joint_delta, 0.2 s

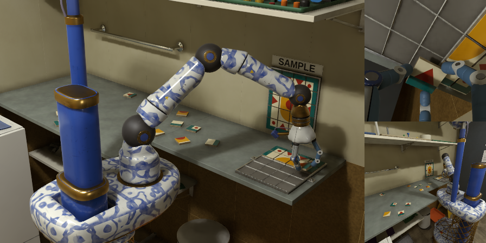R joints 18 42 -32 81 22 55 -58, 499 -364 54, 7 -12 -99, 99 9 6, 51, tips 0 -30 146, 32 18 147, -30 17 146. Torso joints 513. Base. Camera -816 -1154 838, 63 67 -39, 73 -68 1

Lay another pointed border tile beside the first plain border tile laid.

R499499500501499499500485t500502499i488497497m511498497 B500500500
